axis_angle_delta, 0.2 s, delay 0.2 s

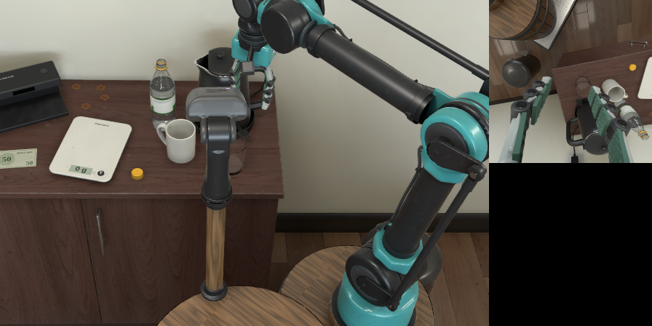R 256 390 391, 0 -1 -100, -34 94 -1, 58. Camera -731 -391 1516, 54 43 -73, 66 -75 4

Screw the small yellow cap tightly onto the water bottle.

position: -2.6 7.1 -6.0; rotation: 0.03 0.02 1.00 18.5; gripper: 5.2
